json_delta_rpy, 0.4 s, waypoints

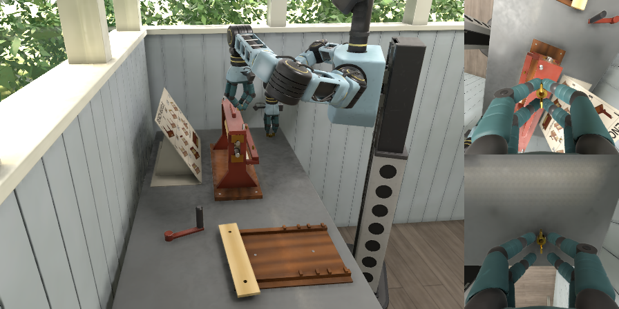R 393 -264 41, 0 0 -100, 40 -92 0, 17, tips 19 -17 131, 19 16 131, -19 16 131, -19 -16 131. L 405 239 321, -1 0 -100, 75 66 0, 0, tips 19 7 130, 19 -7 130, -19 -7 131, -19 7 131. Base. Camera 79 1365 705, 27 -86 -44, -95 -30 0

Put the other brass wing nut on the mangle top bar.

{"right": {"position": {"x": -0.5, "y": -0.7, "z": -20.3}, "rotation": {"roll": 0.0, "pitch": -0.1, "yaw": -0.1}, "grip": 0.06, "thumb": {"thumb_x": 0.0, "thumb_y": 6.0, "thumb_z": 0.0}, "index": {"index_x": 0.0, "index_y": -4.0, "index_z": 0.0}, "middle": {"middle_x": 0.0, "middle_y": -5.0, "middle_z": 0.0}, "ring": {"ring_x": 0.0, "ring_y": 5.0, "ring_z": 0.0}}, "left": {"position": {"x": 0.0, "y": -0.3, "z": -0.1}, "thumb": {"thumb_x": 0.0, "thumb_y": -25.0, "thumb_z": -16.1}, "index": {"index_x": 0.0, "index_y": 39.1, "index_z": -33.4}, "middle": {"middle_x": 0.0, "middle_y": 40.2, "middle_z": -35.4}, "ring": {"ring_x": 0.0, "ring_y": -40.2, "ring_z": -35.4}}, "base": {"forward": 0.0, "left": 0.1, "turn_left": 0.0}}
